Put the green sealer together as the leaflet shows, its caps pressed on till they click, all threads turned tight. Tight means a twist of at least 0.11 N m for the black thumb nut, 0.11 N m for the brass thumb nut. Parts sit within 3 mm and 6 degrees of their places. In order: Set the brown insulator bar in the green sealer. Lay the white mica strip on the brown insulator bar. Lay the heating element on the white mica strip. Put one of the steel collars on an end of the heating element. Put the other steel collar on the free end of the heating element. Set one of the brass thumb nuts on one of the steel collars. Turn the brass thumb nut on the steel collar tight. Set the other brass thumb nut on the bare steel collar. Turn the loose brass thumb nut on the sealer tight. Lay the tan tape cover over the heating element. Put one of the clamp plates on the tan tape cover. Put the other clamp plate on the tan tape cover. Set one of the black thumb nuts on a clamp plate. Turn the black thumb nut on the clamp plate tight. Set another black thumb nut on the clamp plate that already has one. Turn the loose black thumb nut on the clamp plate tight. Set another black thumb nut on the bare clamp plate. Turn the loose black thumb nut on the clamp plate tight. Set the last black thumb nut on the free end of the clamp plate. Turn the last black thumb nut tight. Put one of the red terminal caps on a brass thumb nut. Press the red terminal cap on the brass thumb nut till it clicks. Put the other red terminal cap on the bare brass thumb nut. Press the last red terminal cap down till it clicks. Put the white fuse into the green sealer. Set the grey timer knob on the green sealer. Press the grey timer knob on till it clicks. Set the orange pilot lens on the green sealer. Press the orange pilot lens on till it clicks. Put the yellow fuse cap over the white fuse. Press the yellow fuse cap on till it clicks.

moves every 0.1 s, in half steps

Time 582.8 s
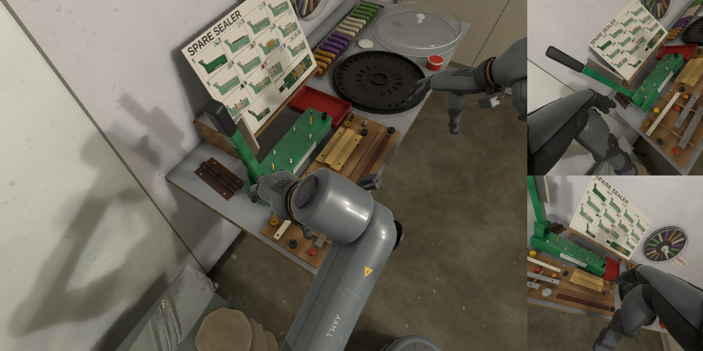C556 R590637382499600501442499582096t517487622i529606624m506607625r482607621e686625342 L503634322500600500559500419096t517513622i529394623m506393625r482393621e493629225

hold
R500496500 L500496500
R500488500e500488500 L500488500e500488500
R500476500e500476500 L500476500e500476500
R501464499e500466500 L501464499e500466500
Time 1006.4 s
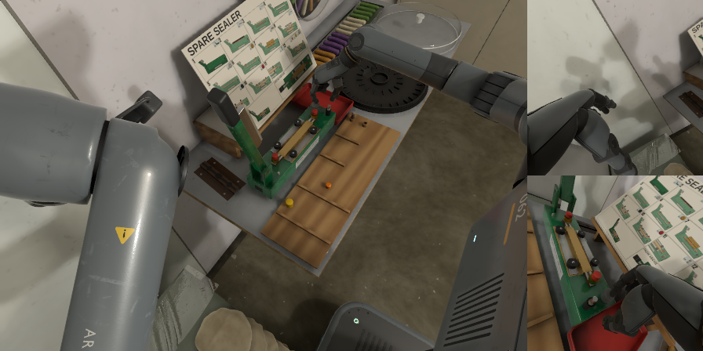C556 R540679446499600501400498506020t517520624i526570624m506544575r487540567e618624377 L440588305500600501585501447096t517513622i529394623m506393625r482393621e466584212

R503538500i500503501
R504538501i500505502
R506538500i501507502
R507534499i501508503
R508520500i501509503
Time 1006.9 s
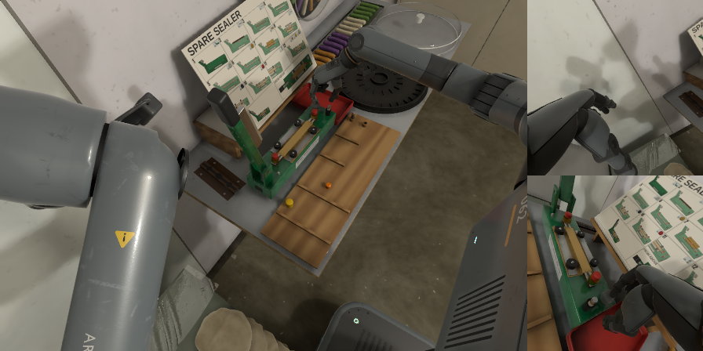C556 R540680446497600501400497506019t517520624i525568623m506544575r487540567e618624377 L440588304500600501585501447096t517513622i529394623m506393625r482393621e466584212

R507504499i501510503
R503496500i501509502
R494490497
R475490494
R458492492i500497499
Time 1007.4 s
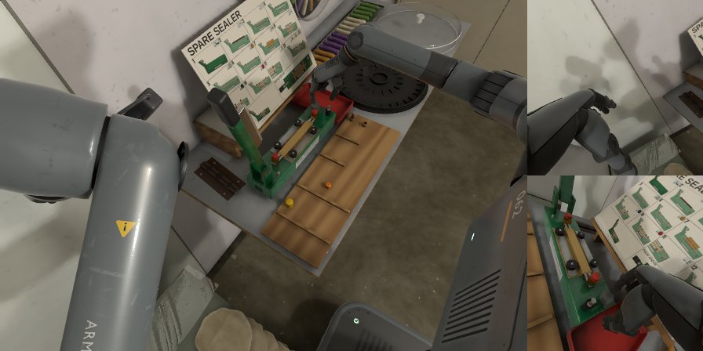C556 R538678445500600501400500506024t517520624i526579627m506544575r487540567e618623378 L440588306500600501585500447096t517513622i529394623m506393625r482393621e466584212

R465500493i500495499
R482510499i500495499
R496526501i500497499
R501534501t500502500i500495499
R503524500t500504500i499494500
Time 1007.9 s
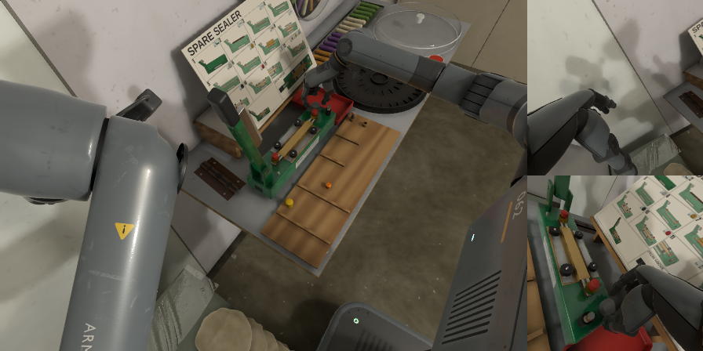C556 R533682445500600501400500506021t517520624i526572625m506544575r487540567e613625378 L439588305500600501585500447096t517513622i529394623m506393625r482393621e466584212

Rt500504500
Rt500504500i500495500
Rt500504500i499494500
R500500500t500504500i499494500
Rt500504500i500499500
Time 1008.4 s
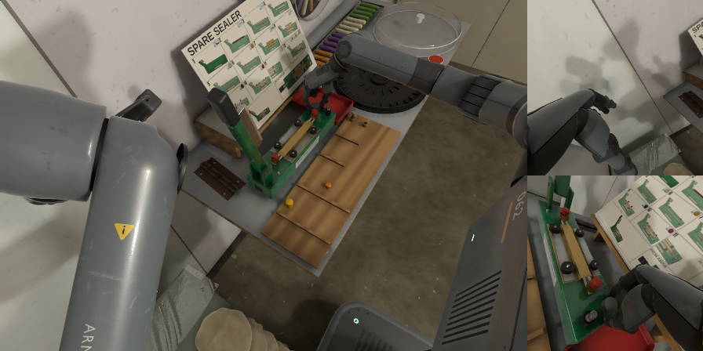C556 R533683445500600501400500506013t517525624i525566626m506544575r487540567e613625378 L439588305500600501585500447096t517513622i529394623m506393625r482393621e466584212

R501498499t500503499i499494498
R501496499t501509498i499489496m500500497r500500498
R500496500t502515496i499483494r500500497
Ri499483494m500500497
Rt502515496i499483494m500500497r500500497
Rt502515496m500500497r500500497
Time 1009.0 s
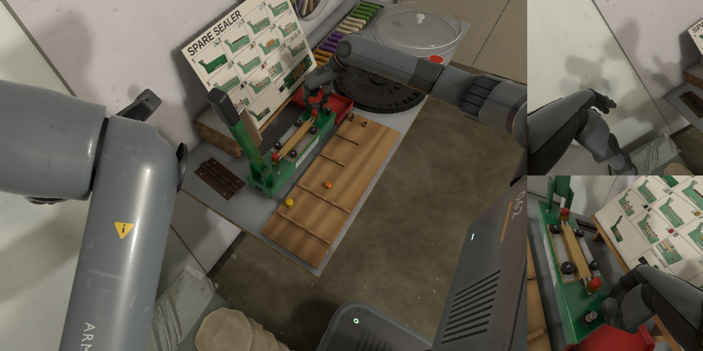C556 R533683444500600501400500506011t516527623i525565625m506544571r487540564e613625378 L439588305500600501585500447096t517513622i529394623m506393625r482393621e466584212

Rt502511497i499487496r500500498
Rt501504499i500496499m500500501r500500501
Rt500499500i500501500m500500502r500500502
Rt500499500i500501500
R501494499t500498500i500501500
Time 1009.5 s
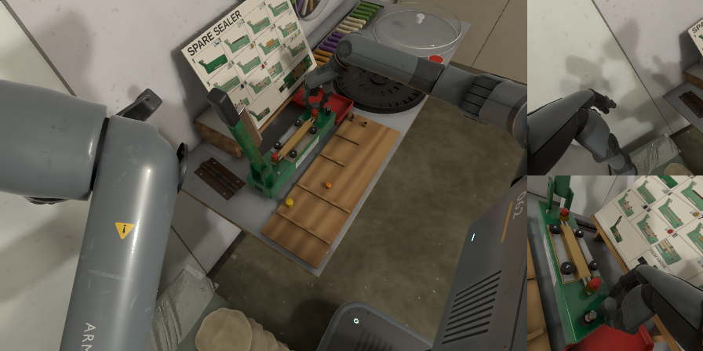C556 R533682445500600501400500506014t516525623i525567625m506544571r487540564e613625378 L439588305500600501585500447096t517513622i529394623m506393625r482393621e466584212

R501482499500502500500t500497500i500502500
R501470493500506500500t500499500i500499500
R503458477500520500500t500501500i500500499m500500501r500500501
R503452458499536499500i500499500m500500502r500500502
R504464436499550499500m500500503r500500502
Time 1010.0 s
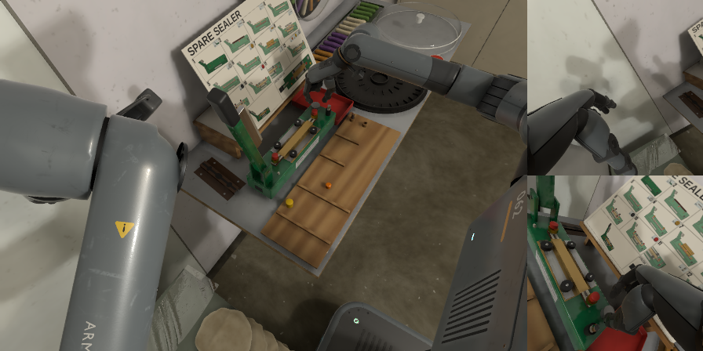C556 R534672439501600501403501525014t516525623i525567625m506544573r487540565e622624376 L439588305500600501585500447096t517513622i529394623m506393625r482393621e466584212

R504482419500560500500r500500502e559530449
R505502407500564500500e545548435
R505516401500566500500
R504530394500564500500
R505538387500558500500
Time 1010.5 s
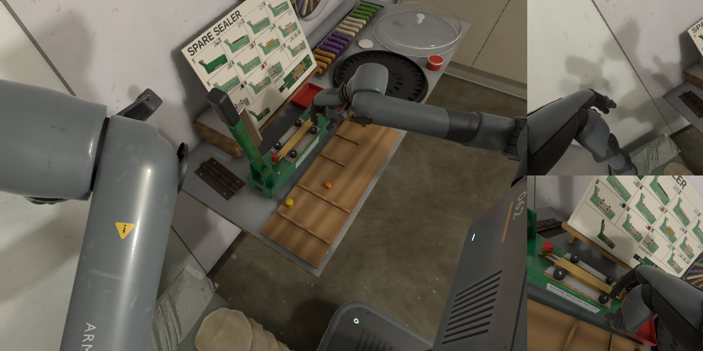C556 R536676412501600501434500575014t516525623i525567625m506544575r487540566e633637358 L439588305500600501585500447096t517513622i529394623m506393625r482393621e466584212

R507544385500548500500
R505550387500540500500
R505554393499530499500
R505552401499520499500
R506544421499510499500
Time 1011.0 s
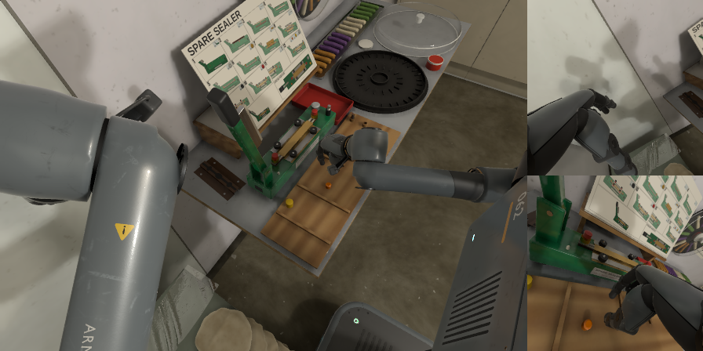C556 R537689383501600501459500591014t516525623i525567625m506544575r487540566e633648336 L439588305500600501585500447096t517513622i529394623m506393625r482393621e466584212

R504534442499504499500
R503522469
R501510487
R500504494
hold
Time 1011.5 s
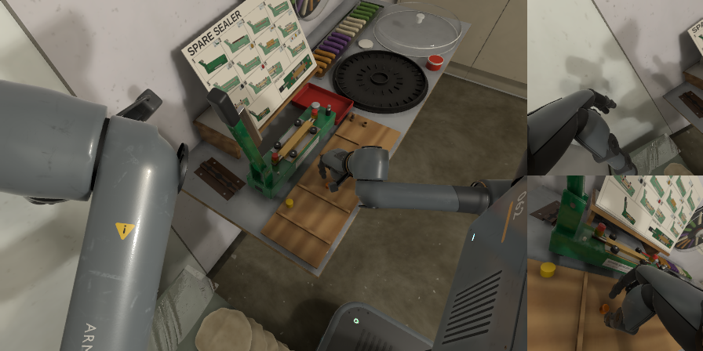C556 R538693376502600500460500592014t516525623i525567625m506544575r487540566e634649330 L439588305500600501585500447096t517513622i529394623m506393625r482393621e466584212

hold
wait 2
R501508501501500501500
R503516500e507496504
R501520499
R500518500
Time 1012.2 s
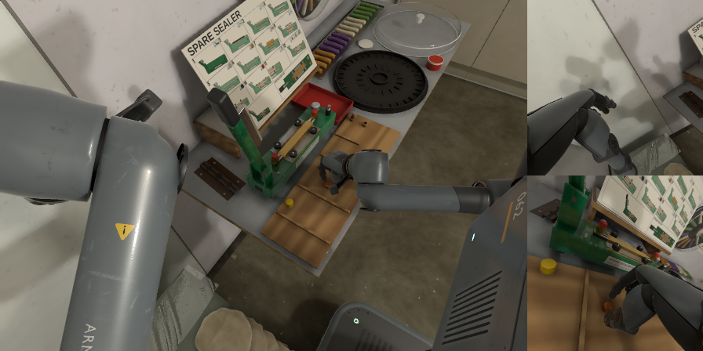C556 R538696377501600501460500592014t516525623i525567625m506544575r487540566e635648331 L440588305500600501585500447096t517513622i529394623m506393625r482393621e466584212

R500514500
R500510500t501502500i500496499
Rt500505500i499494499
Ri499494500
Rt500504500
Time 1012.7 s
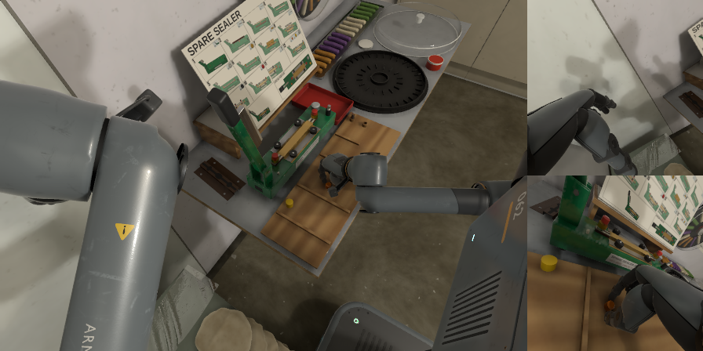C556 R538698377501600501460500592008t517528624i525562625m506544575r487540566e635648331 L440588305500600501585501447096t517513622i529394623m506393625r482393621e466584212

Rt500505500i499496500
Ri499494500
Rt500504500
Rt501502500i500497499
Rt501506498i499494497m500500499r500500499
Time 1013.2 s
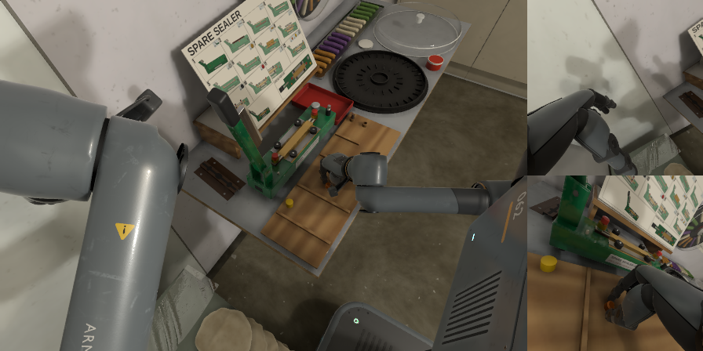C556 R538698377501600501460499592004t516531624i525559626m506544575r487540566e635648331 L439588305500600501585500447096t517513622i529394623m506393625r482393621e466584212

Rt501510497i499490496m500500497r500500497
R500494500t501510497i499490496
R500482500500498500500t502511497i499489496m500500497r500500497
R493468501500494500500m500500497r500500497
R484462501500488500500m500500497
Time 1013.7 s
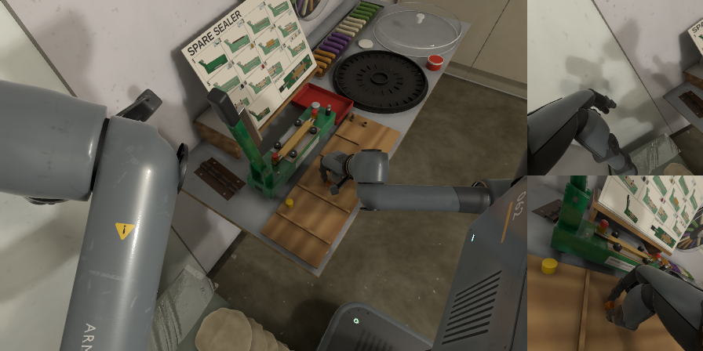C556 R537694377501600501458500591002t515532623i524558625m506544571r487540562e635648331 L440588305500600501585500447096t517513622i529394623m506393625r482393621e466584212

R472464503500478500500m500500497r500500497
R459468507501468501500
R451472507500466500500m500500497r500500497
R446476509500466500500
R438476509500466500500
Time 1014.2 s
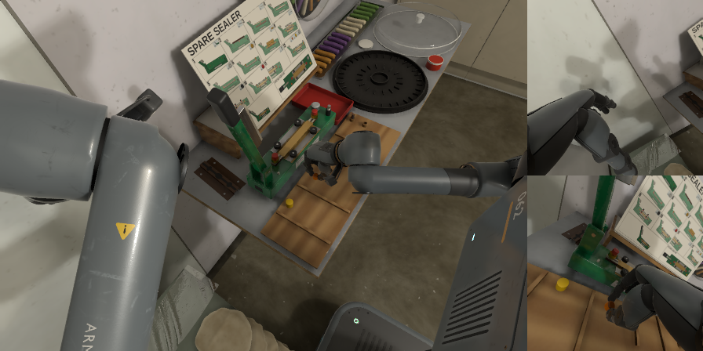C556 R526686378501600501435499576002t515532623i524558625m506544566r487540558e630647342 L440588305500600501585501447096t517513622i529394623m506393625r482393621e466584212

R429476509500468500500m500501497r500501499e453494558
R421478511499472501500
R418480511500476503500
R429486509501486501500r500501499
R446492506500494500500
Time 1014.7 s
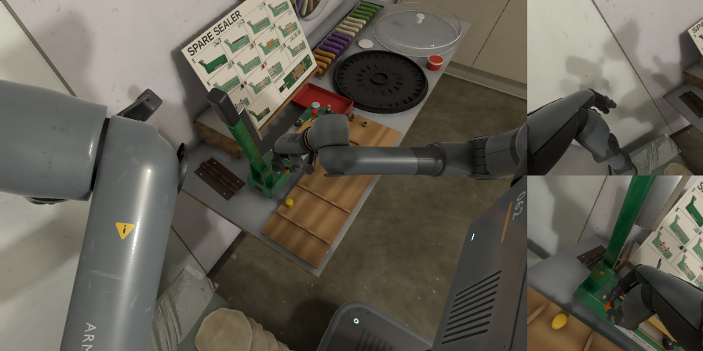C556 R505681381500600502419499559003t515532623i524558625m506545563r487542557e613646355 L439588305500600501585501447096t517513622i529394623m506393625r482393621e466584212

R470498504
R490500501
hold
R500500500
hold
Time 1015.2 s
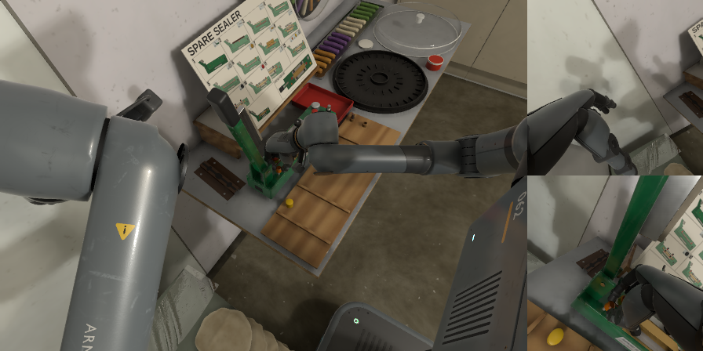C556 R501680382500600501419499558003t515532623i524558625m506545563r487542557e609647356 L440588305500600501585501447096t517513622i529394623m506393625r482393621e466584212

hold
hold
Rt504511497r500501500
hold
hold
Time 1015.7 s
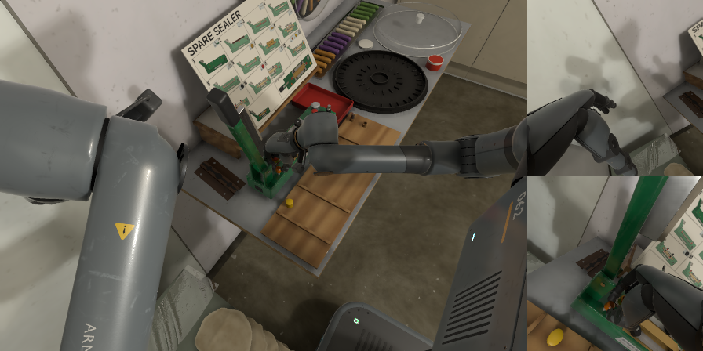C556 R501680382500600501419499558003t516532623i524558625m506545563r486543557e609647356 L440588305500600501585500447096t517513622i529394623m506393625r482393621e466584212

R500504500
R500508500499498501500
R500512500
R500514500500500500500
R500512500
